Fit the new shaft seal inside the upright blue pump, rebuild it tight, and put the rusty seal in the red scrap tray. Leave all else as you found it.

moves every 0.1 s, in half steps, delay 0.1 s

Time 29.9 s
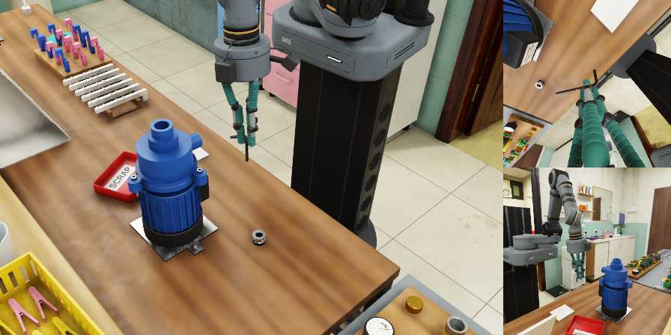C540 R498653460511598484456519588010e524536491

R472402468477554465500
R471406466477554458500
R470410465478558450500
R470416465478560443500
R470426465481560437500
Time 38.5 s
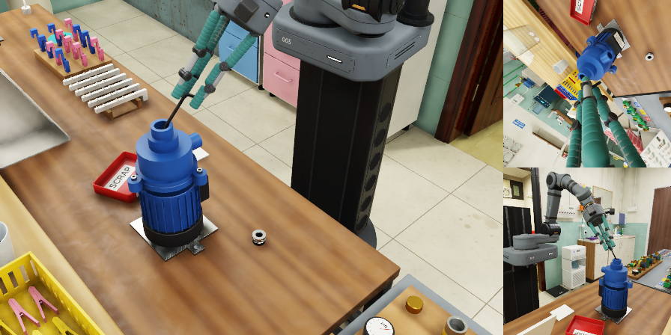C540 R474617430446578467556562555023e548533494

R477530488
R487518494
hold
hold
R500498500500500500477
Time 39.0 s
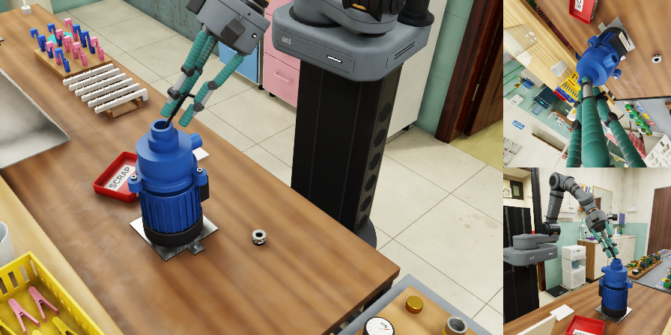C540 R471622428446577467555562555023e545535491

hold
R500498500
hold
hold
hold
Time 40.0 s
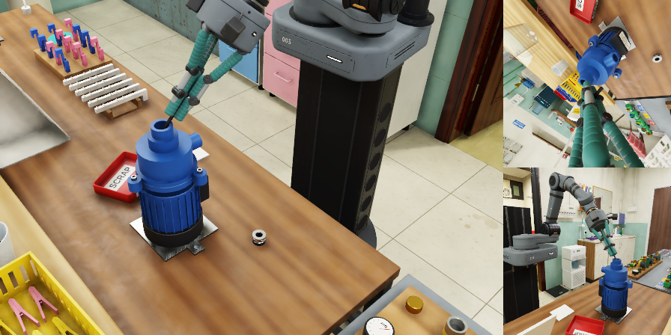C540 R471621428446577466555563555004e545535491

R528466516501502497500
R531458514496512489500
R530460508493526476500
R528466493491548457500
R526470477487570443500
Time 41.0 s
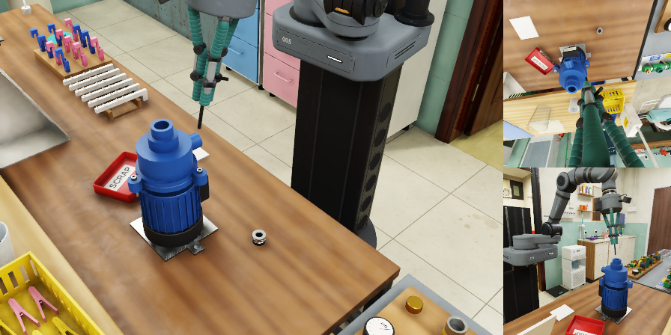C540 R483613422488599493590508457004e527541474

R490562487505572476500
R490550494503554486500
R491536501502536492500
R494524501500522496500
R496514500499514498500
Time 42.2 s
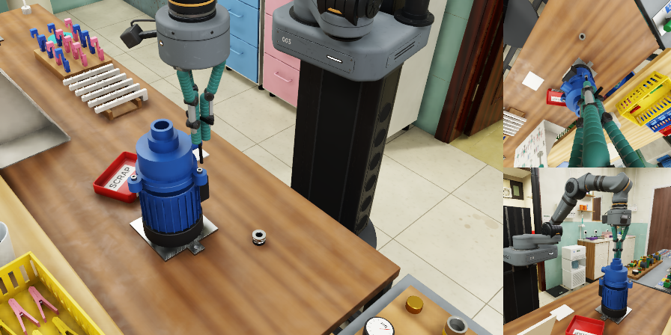C540 R480627420500600499559500420004e517549466

R498510497
R499510498
R499510498
R500512500
R500512500
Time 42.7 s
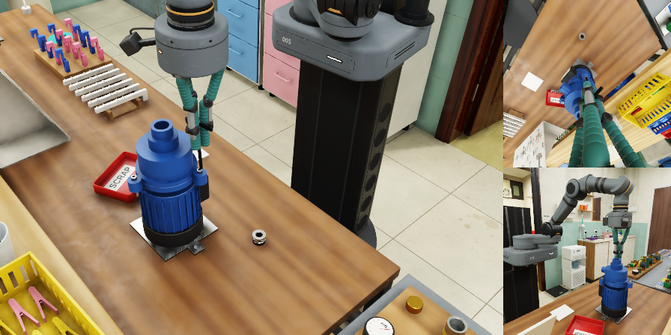C540 R480630419500600500559500420004e517550465

R500500500
hold
hold
hold
hold
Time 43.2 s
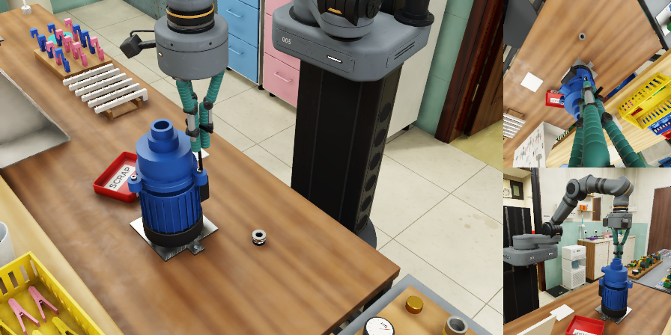C540 R480630420500600500559500420004e517550465

hold
hold
R498500501500498500500
R499500503500496500500
R499504503
R498508501501492502500
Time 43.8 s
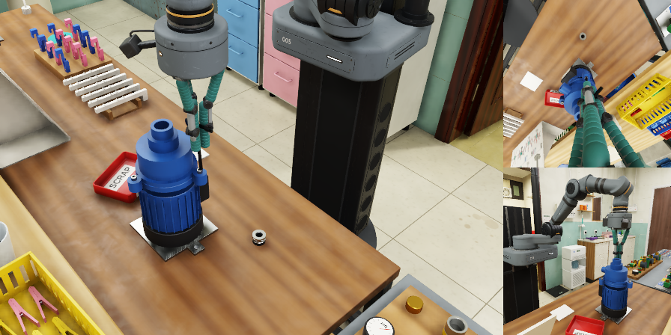C540 R480630420500600500561500421004e517550466

R499508498501450502500
R499508498503406501500
R499508498502386499500
R499508498500382500500
R501508497500382500500
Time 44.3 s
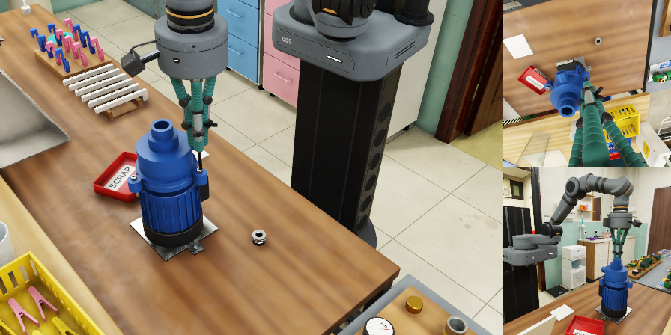C540 R480630420500600500599500490004e515548466

R501508495500382500500
R501508495500380500500
R502508496500382500500
R502508496500382500500
R502508496502382499500
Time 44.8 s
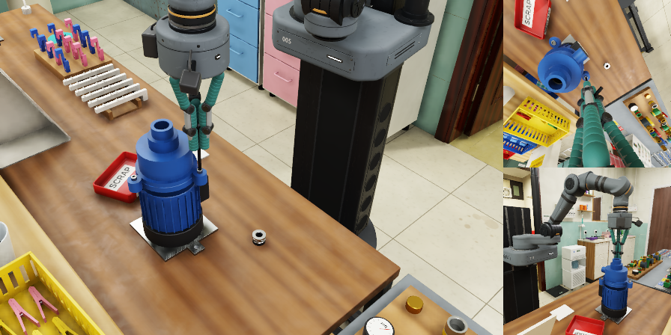C540 R480630419499600500553500585004e513546467

R503506498502382499500
R504502500501382497500
R504500500501382497500
R504500500501382497500
R504500500501382497500
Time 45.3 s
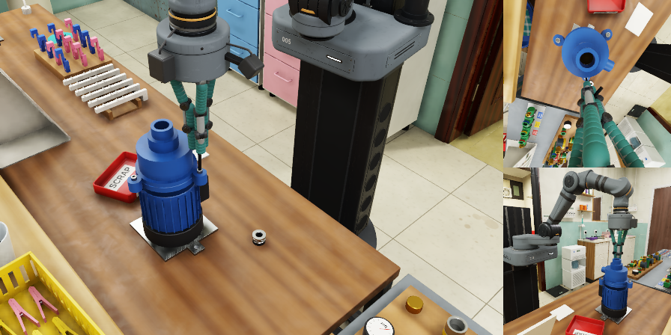C540 R480631420499600501446499584004e511544468

R504500500499382498500e495498503
R504500500499384498500
R504500500502384499500
R504500500502382499500
R503502501501384497500
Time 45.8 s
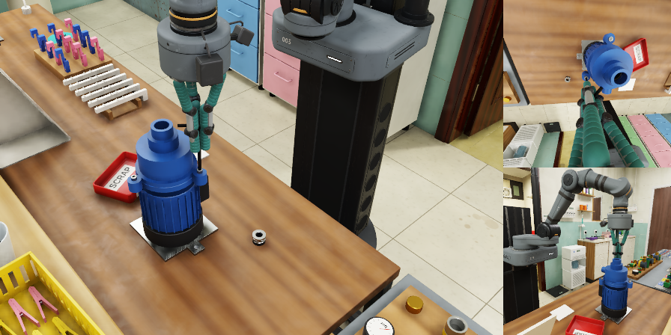C540 R480631420499600501401499488004e509543470

R503502501501384497500
R503500501502384499500
R503500501502384499500
R503500501501382497500
R503500501501382497500
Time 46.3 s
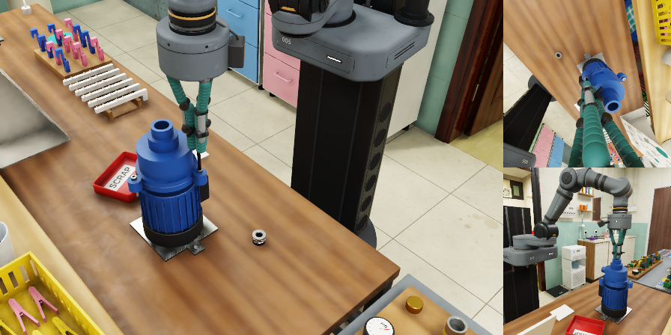C540 R480631420499600500467500406004e505543472

R503500501502392499500
R504500500502434499500
hold
hold
R503502501499500498500
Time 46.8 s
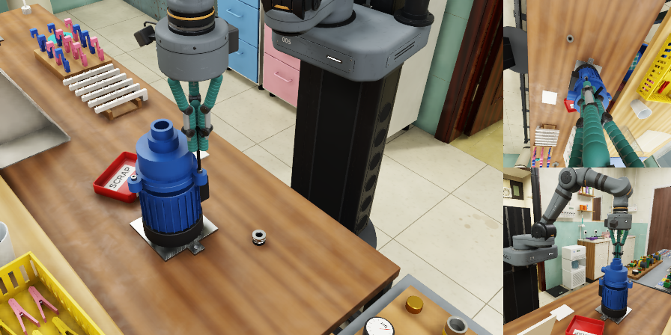C540 R479630420499600500519501402004e503543472

hold
hold
R503494501501500497500
R500490500501506497500
R501490502501546497500
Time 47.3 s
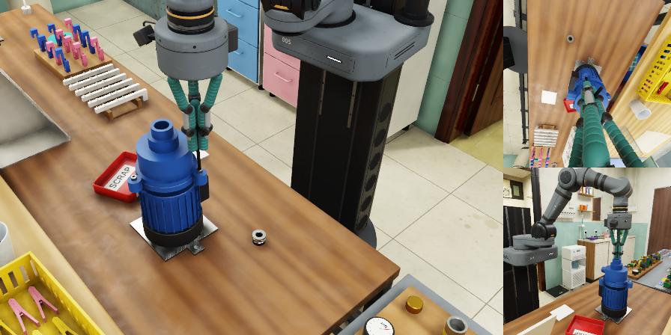C540 R480630420500600500518500402004e503543473

R500494500500588500500
R500498500500606500500
R500500500500610500500
R500500500500610500500
R502500499500610500500e518500492
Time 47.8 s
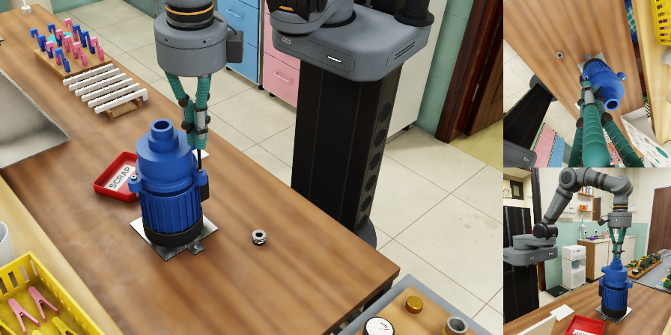C540 R480629420500600500430500429004e505543472

R502500499500610500500
R502500499500608500500
R500500500500610500500
R499500498500610500500
R499500498500610500500
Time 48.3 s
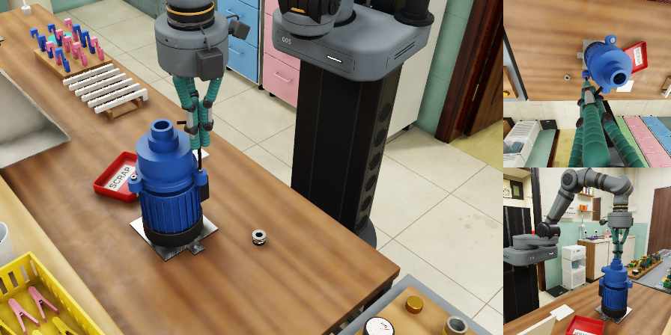C540 R480629420500600500403500526004e509543470

R501500497500608500500
R499500498498610501500
R497500499498610501500
R500500500500610500500
R499500498500610500500
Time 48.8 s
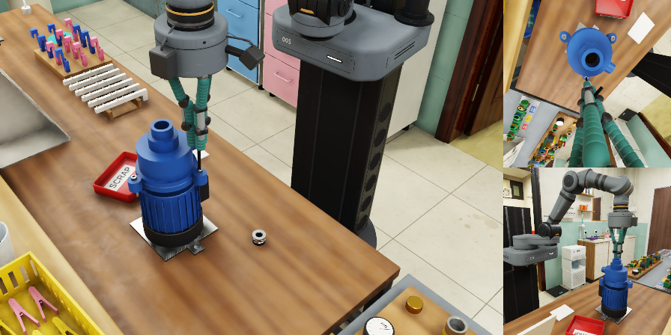C540 R480629419500600500475500597004e511544468

R497500499500610500500
R498500501500610500500
R498500501500610500500
R498500501500610500500
R500500500500610500500
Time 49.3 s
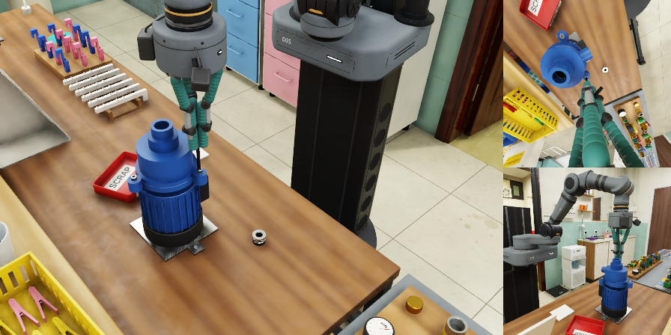C540 R479629419500600500572500570004e513546467

R500500500500610500500e513512495
R498500501499610503500
R501500502501608502500
R499502503500608500500
R497504502500602500500
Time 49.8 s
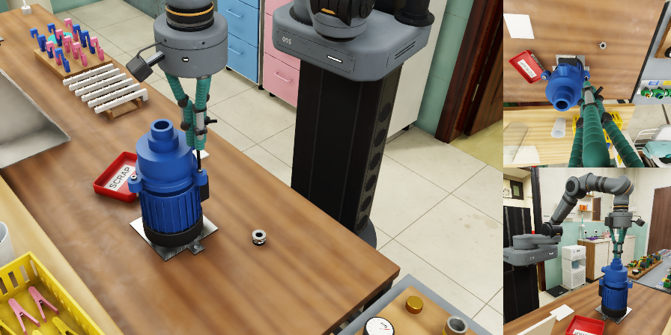C540 R479629420499600501596501472004e515549466

R500506500500564500500
R502508499500514500500
R502508499500452500500
R501508497502406499500
R501508497502386499500
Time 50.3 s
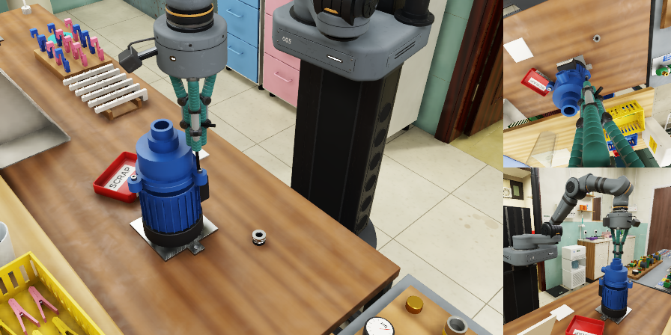C540 R479630420499600501598501480004e515549466

R502508499502382499500
R502508499502380499500
R503508501502380499500
R503508501502382499500
R503508501503380498500
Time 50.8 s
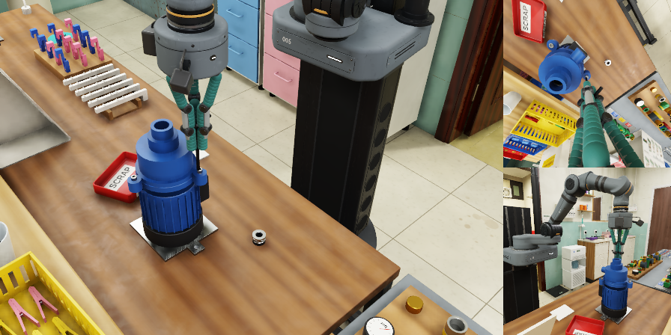C540 R479630419499600499562501579004e514546467

R503508501504380500500
R501508502503380498500e494498501
R502508503502380499500
R502508503502380499500
R499508503504382500500
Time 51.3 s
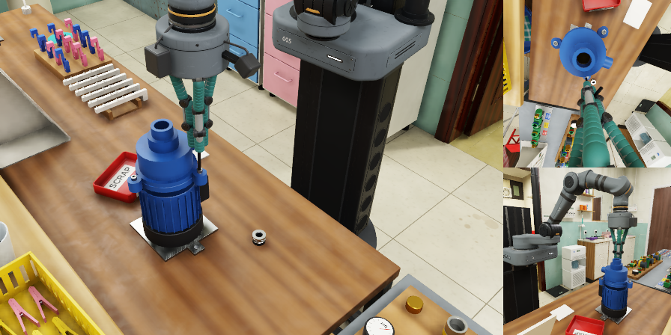C540 R480630419499600499455500589004e512544468

R499508503504382500500
R499508503503380501500
R498508504502380499500
R498508504503380501500
R497508502503382501500
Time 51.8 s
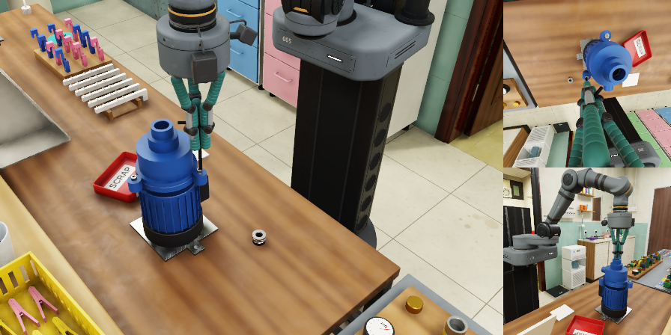C540 R480629420500600500400500499004e508543470

R497508502503382501500
R497508502503380501500
R497508502501382502500
R496508500500380500500
R497508499502380499500
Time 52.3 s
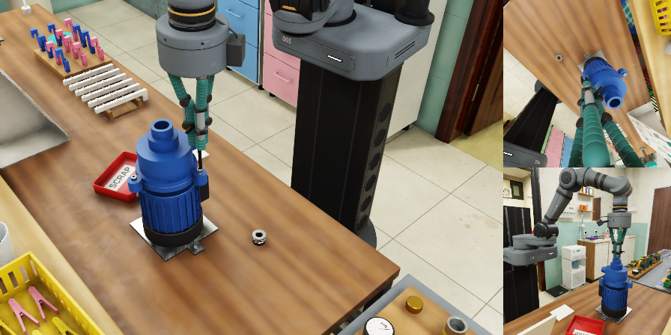C540 R480629420500600500457500410004e505542472

R496508498503382501500
R499508498501382502500
R499508498498388501500e496500505
R499508498500430500500
R499508498500474500500
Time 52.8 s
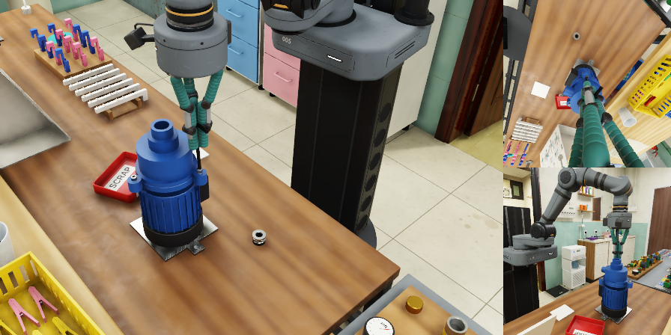C540 R479629420500600500548501413004e503543472

hold
hold
R499498498
R500488500502502499500
R500482500500528500500
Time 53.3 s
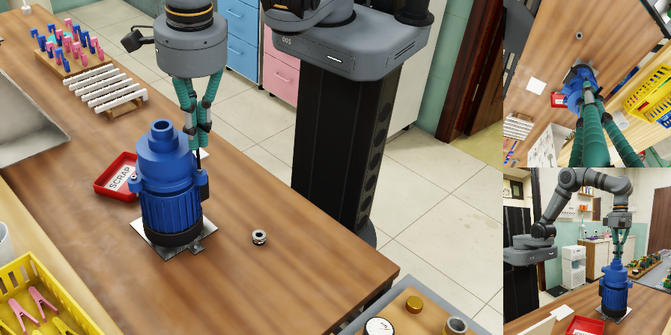C540 R479628420500600501549501413004e503543473

R500486500500558500500
R500494500500586500500
R499500498500604500500
R500500500500610500500
R502500499500612500500
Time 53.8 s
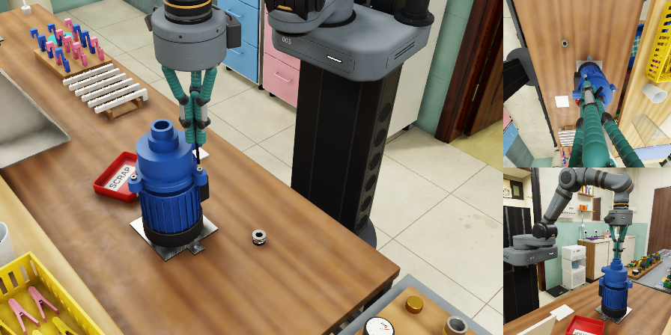C540 R479626420500600501470501405004e504543472

R502500499500612500500
R500502500500612500500
R500502500498614501500
R500500500498612501500
R500500500500612500500e515504491
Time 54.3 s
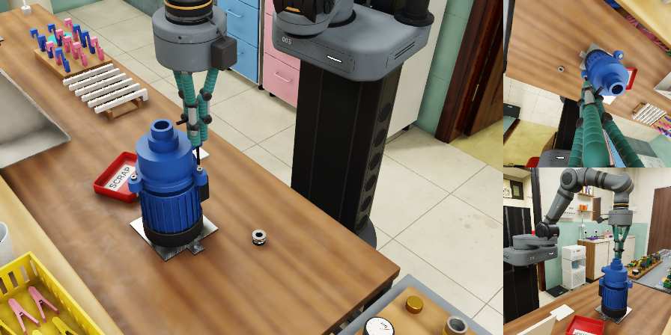C540 R479627420499600500402500482004e507543471

R500502500500612500500
R501502497498612501500
R500500500498612501500
R500500500500614500500
R500500500500614500500
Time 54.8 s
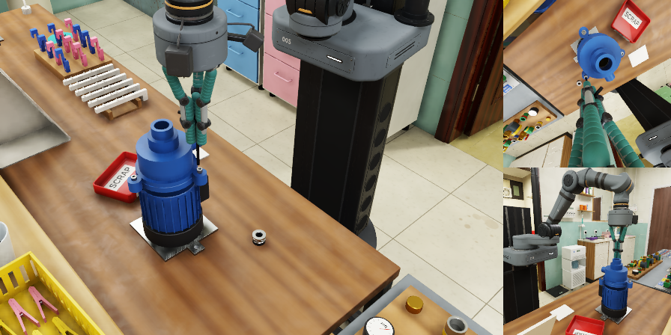C540 R479627420500600501438499578004e510544468

R499500498498614501500
R500500500498612501500
R500500500500612500500
R499502498500612500500
R500502500500614500500
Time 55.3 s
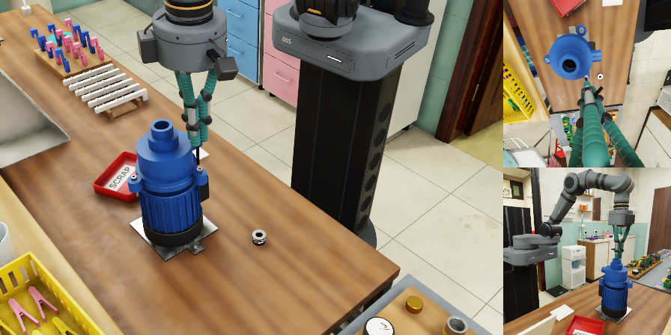C540 R479627419500600501540499592004e513546467

R500500500498612501500
R501500502498612501500
R500500500500614500500e510514494
R498500501500614500500
R501502502500612500500
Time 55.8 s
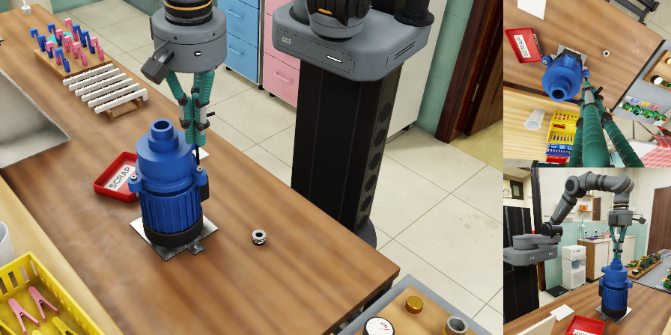C540 R479627420500600500600500507004e515548466

R501500502500606500500
R501500502500596500500
R498502501500574500500
R498502501500548500500
R500500500500528500500
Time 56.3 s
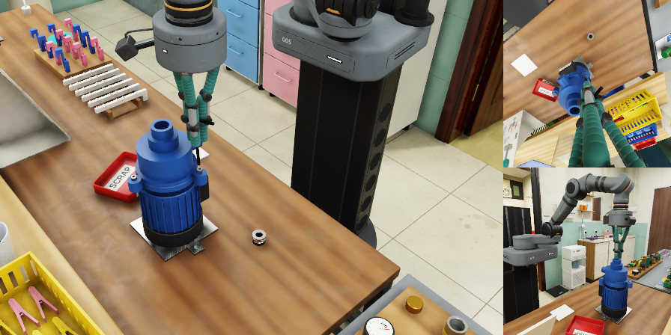C540 R479628420500600501576500434004e516550466

R500500500500516500500
R500500500500508500500
hold
hold
R502506499500498500500
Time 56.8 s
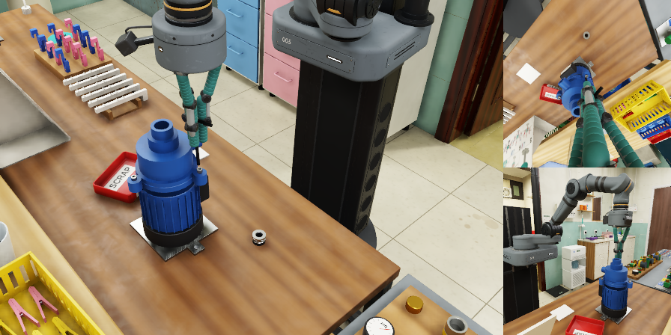C540 R479627420500600501570500429004e516550465

R503514498
R503516498500498500500
R501512497498490501500
R501510497498450501500
R501510497500408500500
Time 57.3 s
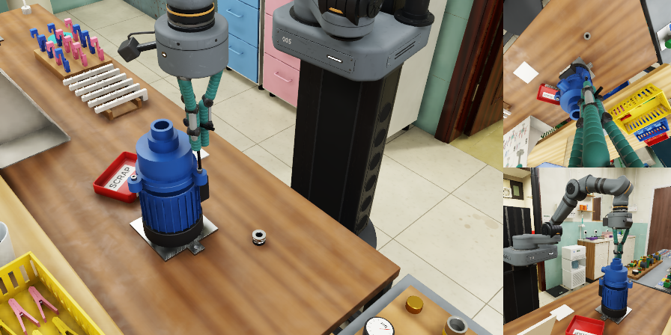C540 R480629420499600500581500442004e517550466

R500510496502390499500
R500510496500386500500
R501510497500384500500
R502508499500384500500
R501508497500384500500
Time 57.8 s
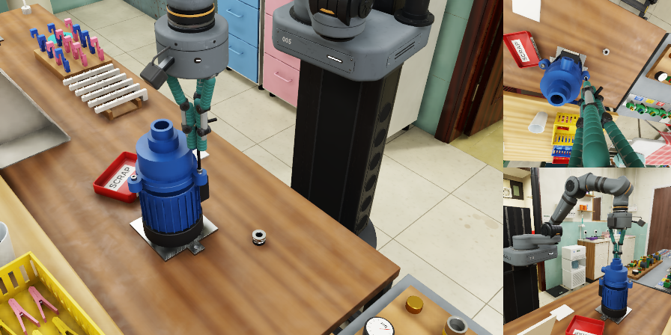C540 R480630420499600500590501543004e515547466

R501508497500386500500e497498499
R501508497500386500500
R501508497501386502500
R501508497501386502500
R502508499500384500500
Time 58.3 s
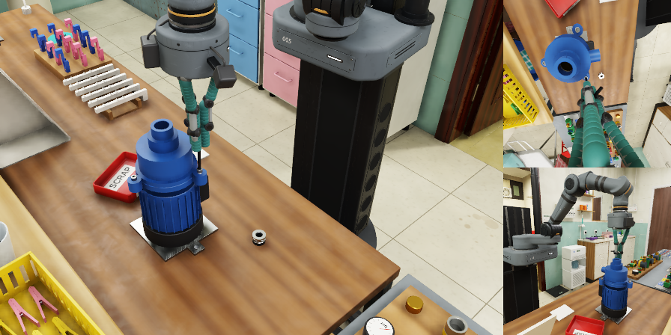C540 R480630420499600500504500600004e514546467

R501508497500386500500
R501508497502386499500
R501508497502386499500
R501508497500384500500
R502508499500384500500
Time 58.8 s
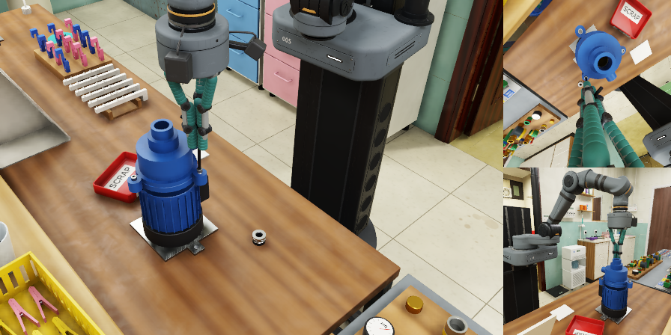C540 R480630420499600500413499550004e511544469

R501508497500386500500
R501508497502386499500
R501508497502384499500
R501508497500384500500
R503508498500384500500
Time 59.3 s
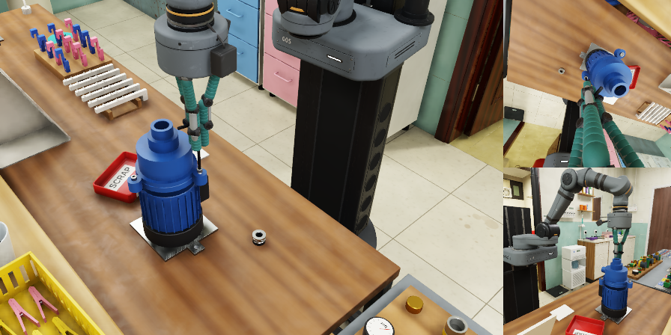C540 R480629420500600500416500446004e507543471

R502508496501384502500
R502508496501386502500e496502500
R501508497500384500500e494502501
R501508497502394499500
R501508497502434499500
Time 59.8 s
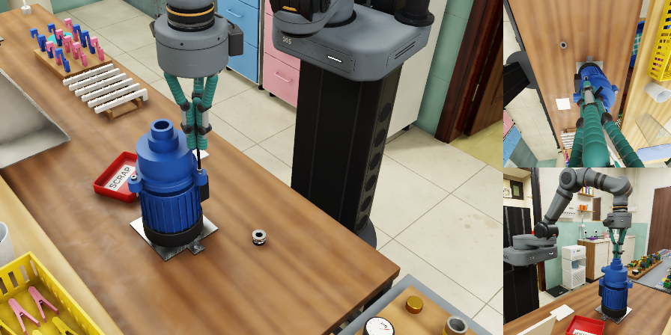C540 R479629420499600500506500400004e505543471

R502508499500476500500
hold
hold
R502502499501498497500
R500496500501504497500
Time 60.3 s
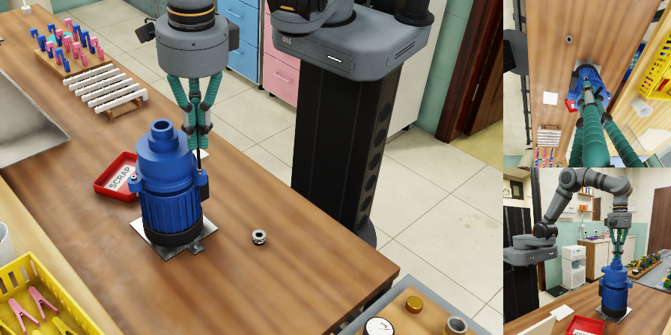C540 R479629420499600500517500401004e505543472

R500496500499544498500
R500496500500586500500
R501498502500606500500
R502500499500610500500
R502500499499610498500
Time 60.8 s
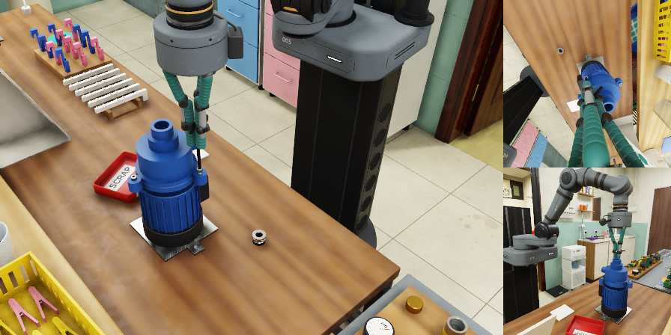C540 R480629420500600500444500417004e507543471

R500500500499608498500
R500500500500610500500
R500500500500612500500
R502500499500610500500
R502500499499610498500
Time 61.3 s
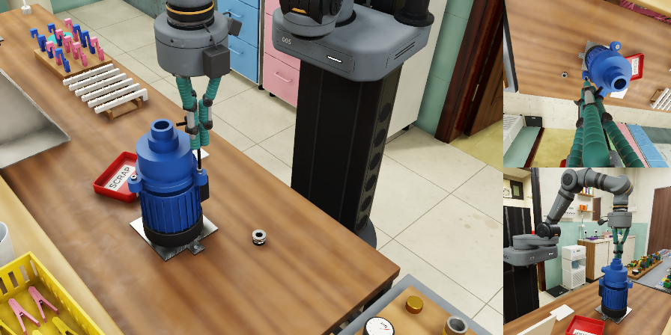C540 R480629420500600500400500508004e509543470

R500500500499610498500
R500500500500610500500
R502500499500610500500e515508491
R502500499500610500500
R500500500500608500500
